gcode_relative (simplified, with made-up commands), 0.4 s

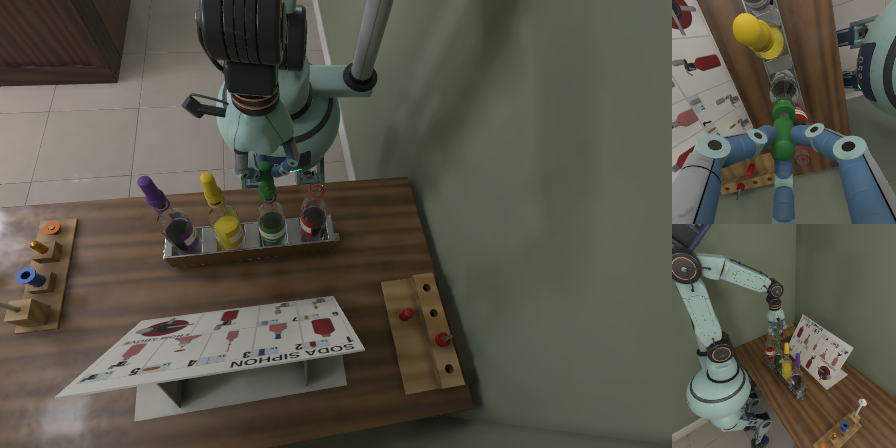R 268 -32 326, 0 0 -100, -71 71 0, 15, tips 0 -16 147, 13 7 147, -14 8 146. Base. Camera 613 -6 811, -43 15 -89, 12 99 10

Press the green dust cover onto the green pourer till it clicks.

G91 G1 X-0.9 Y0.2 Z-4.3 A0.0 B0.0 C0.0 S0.0
M100 (thumb) 0.0 5.6 -3.0
M100 (index) -6.8 -4.1 -5.0
M100 (middle) 6.6 -3.2 -3.9
